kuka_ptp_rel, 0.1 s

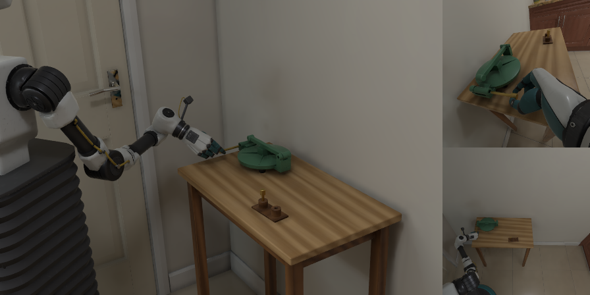R joints 28 2 69 -55 -83 142, 561 -409 37, 61 -42 -67, -57 -82 0, 3, tips 15 34 124, 16 59 125, 6 45 63, -10 42 56, -22 42 50. Torso joints 314. Base. Camera -1026 -1244 810, 82 43 -39, 44 -90 -6

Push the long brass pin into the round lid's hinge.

PTP_REL {A1 0.32, A2 0.15, A3 -0.62, A4 0.10, A5 0.23, A6 0.21}
GRIP(0.0)
